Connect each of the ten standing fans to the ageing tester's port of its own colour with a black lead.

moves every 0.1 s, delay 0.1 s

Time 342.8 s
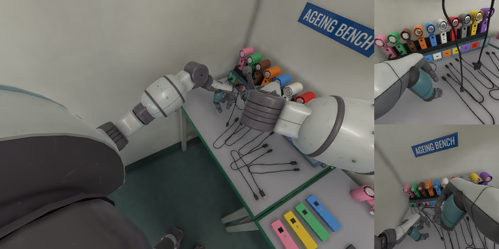C555 R559609362478571567595500531000t524547633i528563635m509556578e641566259 L547659386519594471413502450012t521465653i523419655m509446593e426634324

hold
hold
hold
hold
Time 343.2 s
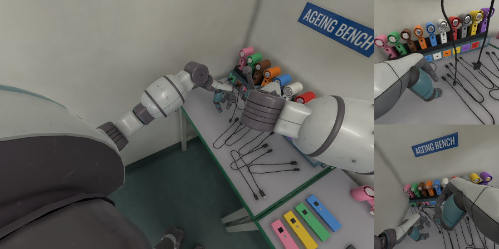C555 R559609362478571567595500531000t524547633i528563635m509556578e641566259 L547659386519594471413502450012t521465653i523419655m509446593e426634324

hold
hold
hold
hold
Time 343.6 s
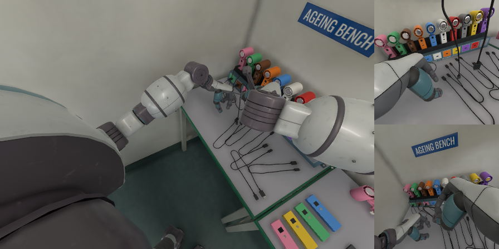C555 R559609362478571567595500531000t524547633i528563635m509556578e641566259 L547659386519594471413502450012t521465653i523419655m509446593e426634324

hold
hold
hold
hold
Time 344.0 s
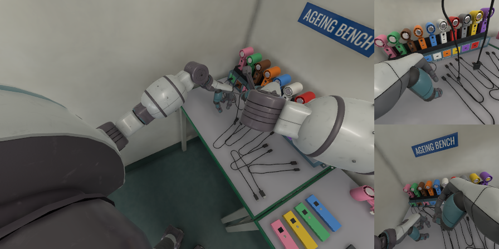C555 R559609362478571567595500531000t524547633i528563635m509556578e641566259 L547659386519594471413502450012t521465653i523419655m509446593e426634324

hold
hold
hold
hold
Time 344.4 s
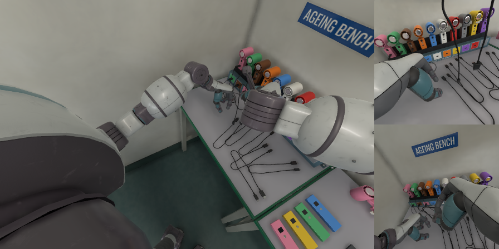C555 R559609362478571567595500531000t524547633i528563635m509556578e641566259 L547659386519594471413502450012t521465653i523419655m509446593e426634324

hold
hold
hold
hold
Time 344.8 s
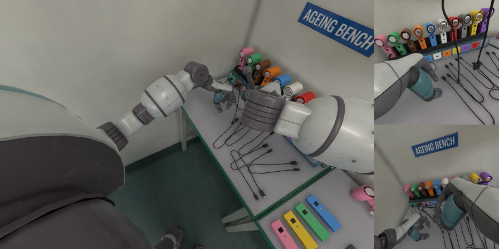C555 R559609362478571567595500531000t524547633i528563635m509556578e641566259 L547659386519594471413502450012t521465653i523419655m509446593e426634324

hold
hold
hold
hold
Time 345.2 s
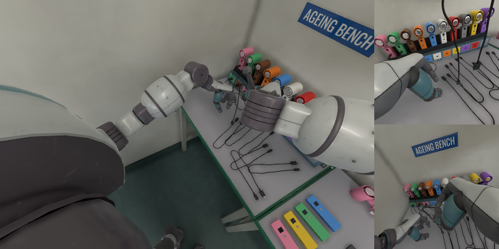C555 R559609362478571567595500531000t524547633i528563635m509556578e641566259 L547659386519594471413502450012t521465653i523419655m509446593e426634324

hold
hold
hold
L502499494500498499500
L504497488500495499500
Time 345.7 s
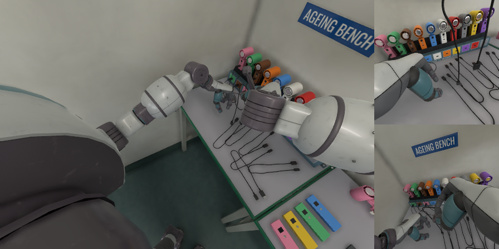C555 R559609362478571567595500531000t524547633i528563635m509556578e641566259 L547659386519594471414502450012t521465653i523419655m509446593e426634323

L506497480500493498500
L508497476500493498500
R500500500 L512503473500494498500e503515477
L515509474500496499500
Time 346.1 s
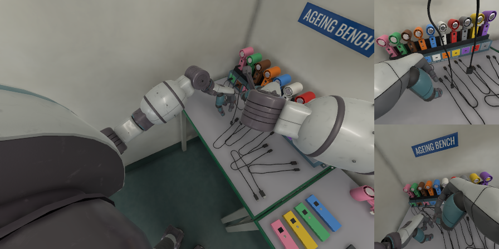C555 R559609362478571567595500531000t524547633i528563635m509556578e641566259 L550658378524593473419504442012t521465653i523419655m509446593e425639316

L514514478500498499500
L510515484
L506513489
L502510493
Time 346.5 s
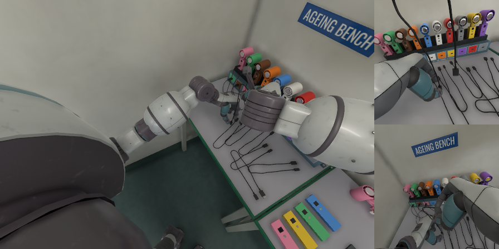C555 R559609362478571567595500531000t524547633i528563635m509556578e641566259 L555663370526593474420505440012t521465653i523419655m509446593e427642310

L498505495
L495502496
L493501497
L493501497
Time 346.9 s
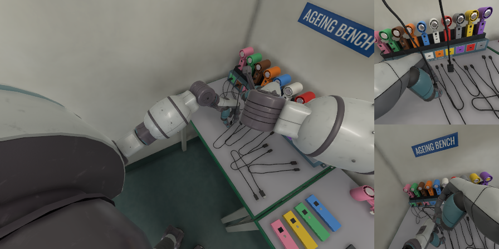C555 R559609362478571567595500531000t524547633i528563635m509556578e641566259 L555665368526593474420505440012t521465653i523419655m509446593e426643309

L495500498
hold
hold
hold
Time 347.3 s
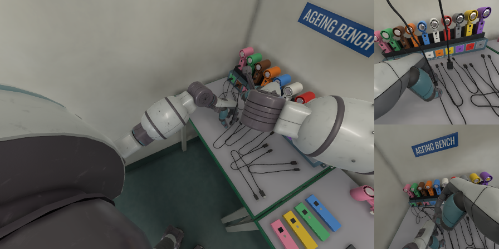C555 R559609362478571567595500531000t524547633i528563635m509556578e641566259 L553665367526593474420505440012t521465653i523419655m509446593e424643308

L502500502t500498500i500503500
L502500503499500501500t500494500i500506500
L503500504i500506500
L503500504499500501500t500495500i501506500
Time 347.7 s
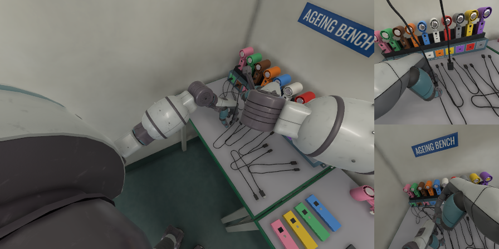C555 R559609362478571567595500531000t524547633i528563635m509556578e641566259 L553665368525593473420504440006t521461653i523423655m509446593e425642309

L503500504t500495500i501506500
L502499505499501500500t500495500i501506500
Lt500495500i501506500
Lt500497500
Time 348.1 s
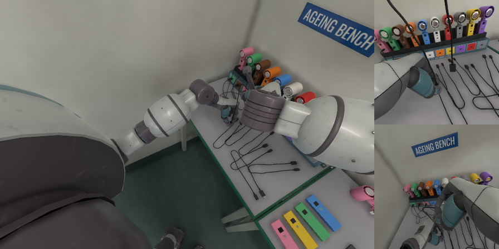C555 R559609362478571567595500531000t524547633i528563635m509556578e641566259 L554665370524593472420503440000t521455654i524430656m509446593e427642311

Lt501494498i501507497m500500499
Lt501488496i502513495m500501496
Lt502483493i503517493
Li503516494m500500496
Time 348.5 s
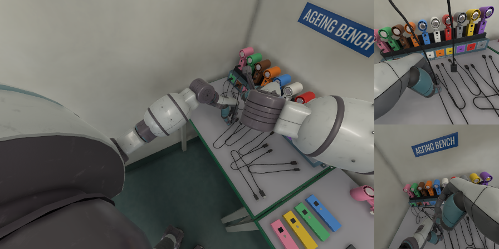C555 R559609362478571567595500531000t524547633i528563635m509556578e641566259 L554665370524593472420503440000t521454653i525432655m509446590e427642311

Lt502483494i503517493m500500496
Li502517494m500500496
R503501499 L501499500501501501500m500500496
R510504496500499500500 L504496501505505503500
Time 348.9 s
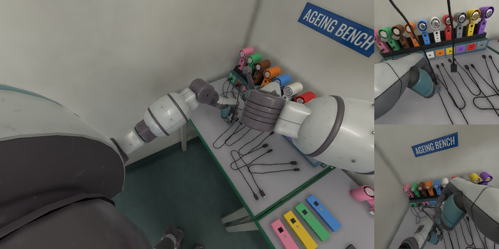C555 R559609362478571567595500531000t524547633i528563635m509556578e642566259 L554665370524593472420503441000t521454653i525432655m509446585e427642311

R518507492500498500500 L506492502510511505500m500500496
R526510488500497500500e517497469 L509489503515516507500
R530512487500497500500e519495464 L511487504519520509500m500499497
R532512487500496500500e519495461 L512485504522523510500
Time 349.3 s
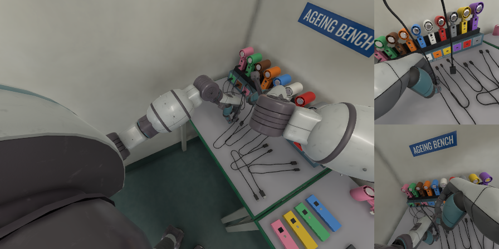C555 R566613359476571566594499534000t524547633i528563635m509556578e648565248 L557662371513598484411505455000t521454653i525433655m509446581e429637320

R532514487500496500500e518496459 L513484504523525511500
R532516487500495500500e516497459 L512486504524525511500t503483495m500499498
R532515489500495500500e514497459 L513486504524525511500
R532517490500495501500e512497461 L512489503524525511500
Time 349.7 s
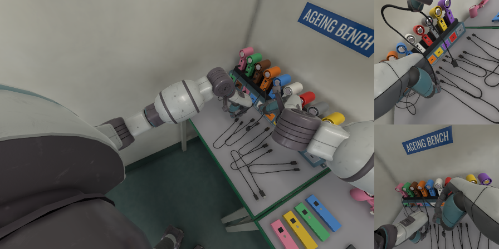C555 R579618354473571565592499540000t524547633i528563635m509556578e654564231 L561656374497599516401499489000t521454653i525433655m509445579e434629332

R531518491500495501500e509497463 L513488504524526511500
R531520493500494500500e508498466 L512490504523526511500
R530521495500494500500e506498470 L512491505523525511500
R528526497500493500500e504500475 L511495505523525511500
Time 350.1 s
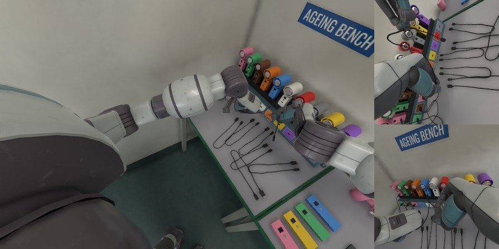C555 R592626351467571563588500547000t524547633i528563635m509556578e657563218 L566651377494587549404481523000t521454653i525432655m509444578e438621341

R526526501500493500500 L512494506524525511500
R523528505500492500500 L512495507524525511500
R518530510500492500500 L512499507524525511500
R513530514500492500500e498508506 L512499508524525511500
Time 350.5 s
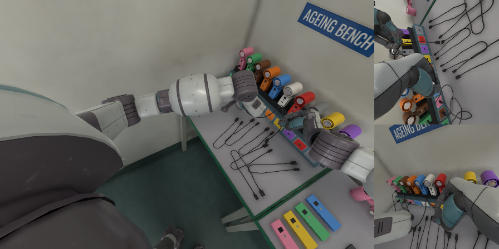C555 R601637352461571558583500556000t524547633i528563635m509556578e658565213 L571648381505565576422455543000t521454653i525432655m509444578e441614348

R508530518500493500500e496508514 L512501509523525511500
R502528522500493500500e495510519 L513504510523525511500
R498525522500494500500e494511521 L514505511524526511500
R496521519500495500500e494511519 L514508510524526511500
